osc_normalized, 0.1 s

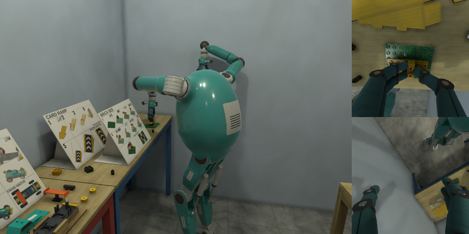R 293 -414 381, 0 1 -100, 0 100 1, 126, tips 0 -75 146, 12 74 147, -12 74 147. L 504 -42 56, -1 5 -100, 46 -89 -5, 10, tips 0 14 145, 12 -12 146, -12 -13 146. Base. Camera -858 1268 568, 63 -74 -26, -76 -65 2

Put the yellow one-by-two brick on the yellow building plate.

[0.000, 0.000, 0.000, 0.000, 0.000, 0.000, -1.00, 0.000, 0.000, 0.000, 0.000, 0.000, 0.000, 0.000, 0.000, 0.000, 0.000, 0.000, 0.000, 0.000, 0.000, 0.000, 1.00, 0.000, 0.000, 0.000, 0.000, 0.000, 0.000, 0.000, 0.000, 0.000, 0.000, 0.000, 0.000]
